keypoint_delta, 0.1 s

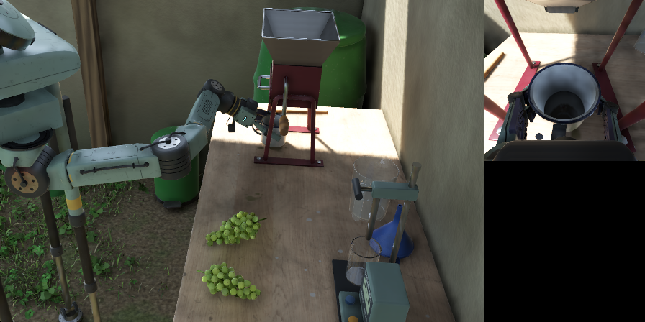R 139 868 1511, 86 51 1, 0 1 -100, 80. Camera 927, 2 55 84, 100 -3 0

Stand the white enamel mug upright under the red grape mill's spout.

R539504498500500492501500512
